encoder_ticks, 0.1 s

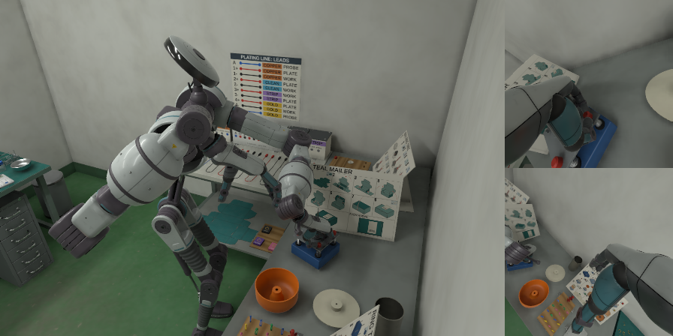R joints 123 111 -63 123 100 -92 14, 347 -579 573, 1 0 -100, 100 0 1, 119, tips 21 -14 152, 30 130 154, 6 130 155. L joints 86 -2 -96 94 34 -107 112, 578 -243 108, 3 7 -100, -94 -34 -5, 3, tips 24 -41 132, 27 -73 134, 9 -56 78. Torso joints 524. Base. Camera 460 -1360 1127, -11 86 -51, 99 11 -3
3448,3311,1330,3442,3189,997,2202,119,21,-14,152,30,130,154,6,130,155,3023,2028,956,3123,2434,829,3323,3,24,-41,132,27,-73,134,9,-56,78,524,0,0,2048

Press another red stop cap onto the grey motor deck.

3449,3311,1333,3443,3191,995,2203,119,21,-14,152,30,130,154,6,130,155,3026,2029,959,3127,2437,822,3320,0,27,-62,122,31,-54,123,9,-56,78,523,0,0,2048
